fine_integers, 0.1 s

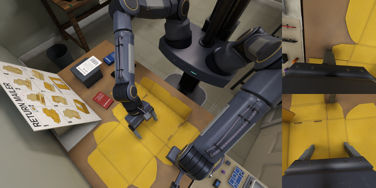R 584 71 18, 0 51 -86, 100 0 0, 99. L 611 257 12, 0 1 -100, 6 -100 -1, 0. Base. Camera 713 165 643, -33 -33 -88, -68 74 -2
58363,7057,1811,-19231,-19229,-5247,9947,61069,25655,1205,-31345,-929,20,0,0,0,0

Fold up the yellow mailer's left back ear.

58091,7151,1057,-19228,-19283,-5173,10000,61046,24977,1212,-31391,-937,96,0,6,6,2
